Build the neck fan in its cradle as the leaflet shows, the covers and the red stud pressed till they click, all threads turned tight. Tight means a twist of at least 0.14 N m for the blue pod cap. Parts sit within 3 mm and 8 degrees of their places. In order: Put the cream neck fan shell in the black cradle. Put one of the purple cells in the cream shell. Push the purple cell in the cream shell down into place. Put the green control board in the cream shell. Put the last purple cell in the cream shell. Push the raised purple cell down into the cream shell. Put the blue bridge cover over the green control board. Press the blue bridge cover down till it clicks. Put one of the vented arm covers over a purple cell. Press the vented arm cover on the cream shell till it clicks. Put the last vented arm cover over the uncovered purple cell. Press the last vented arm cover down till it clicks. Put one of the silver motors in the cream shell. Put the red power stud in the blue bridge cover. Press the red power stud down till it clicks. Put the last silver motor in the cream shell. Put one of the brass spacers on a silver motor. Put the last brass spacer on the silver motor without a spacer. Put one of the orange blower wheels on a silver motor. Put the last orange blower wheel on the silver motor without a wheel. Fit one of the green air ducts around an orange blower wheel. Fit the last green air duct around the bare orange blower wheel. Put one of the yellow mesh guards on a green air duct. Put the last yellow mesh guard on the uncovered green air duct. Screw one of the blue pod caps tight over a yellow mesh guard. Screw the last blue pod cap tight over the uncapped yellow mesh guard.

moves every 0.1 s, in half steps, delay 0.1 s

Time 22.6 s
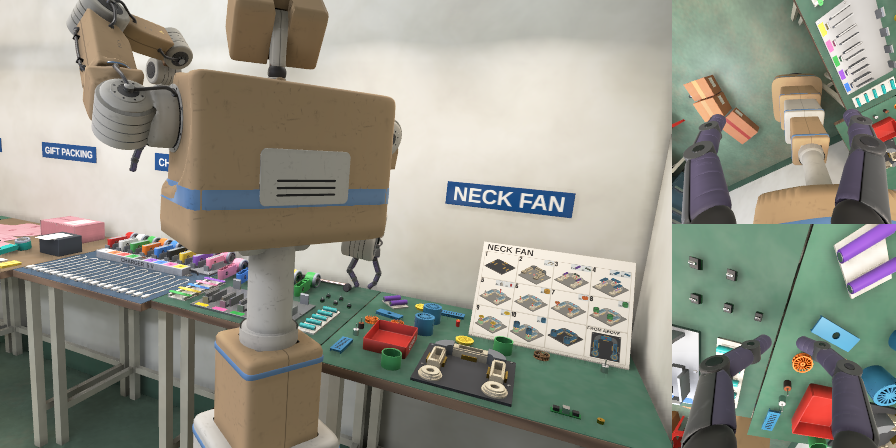C510 R527620615500600500599500484027t500478646i500521647e518569548 L386529548500600500582500558126t500575646i500426647e374453493

hold
hold
hold
hold
hold
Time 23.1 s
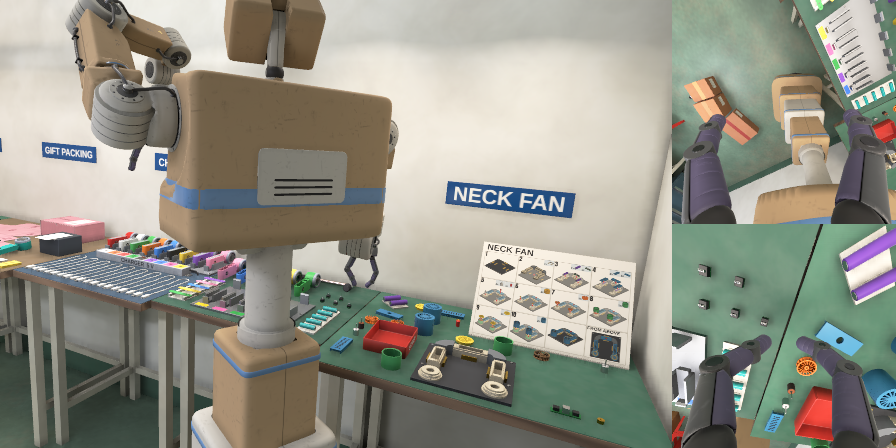C510 R526620616500600500599500485027t500478646i500521647e516569551 L385528549500600500582500558126t500575646i500426647e372452496

hold
hold
hold
hold
hold
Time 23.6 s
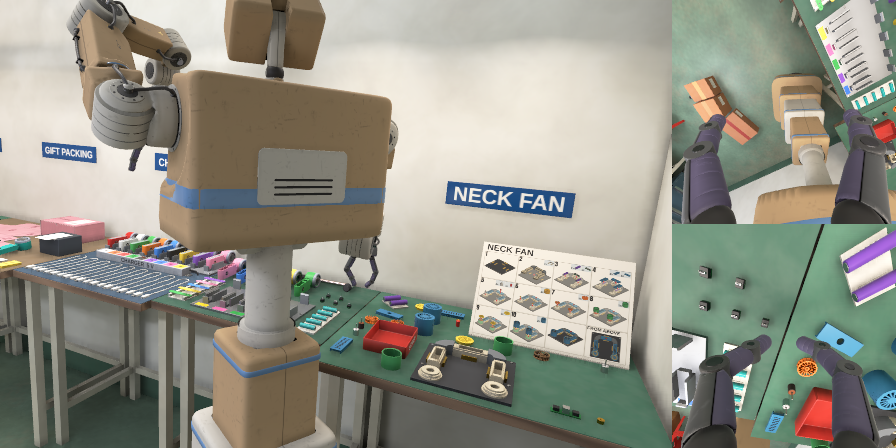C510 R526620617500600500599500485027t500478646i500521647e516569551 L385528549500600500582500558126t500575646i500426647e373453496

R524486505500518500500
R550476514500540500500
R577480522500558500500
R594490527500566500500
R604502529502570501500
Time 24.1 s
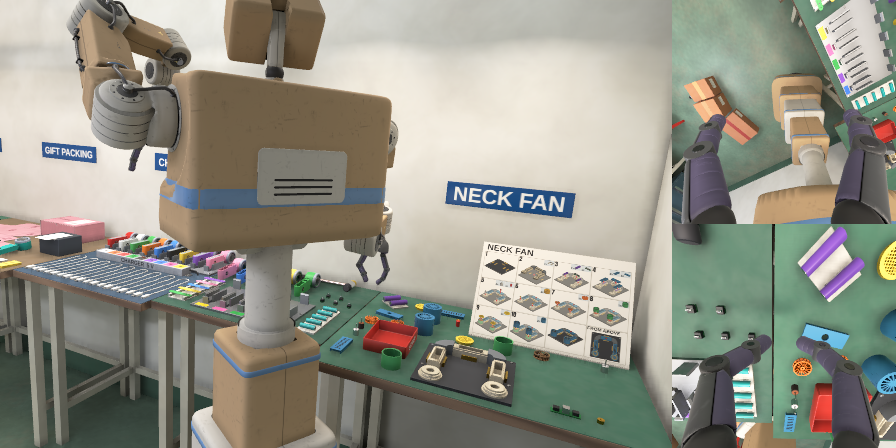C510 R538617620500600500589500455027t500478646i500521647e520568555 L385528550500600500582500558126t500575646i500426647e373453496

R601514531502572499500
R585536524501570498500
R565554519501564498500
R537554508501544498500
R515544500501528498500
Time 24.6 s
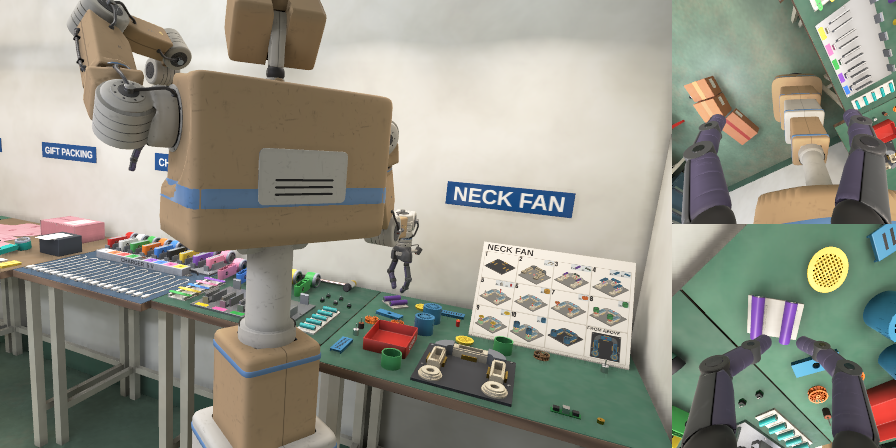C510 R560627627499600500546500411027t500478646i500521647e534563564 L385528550500600500582500558126t500575646i500426647e373453496

R501522496
R499506498502504499500
hold
hold
R496508493
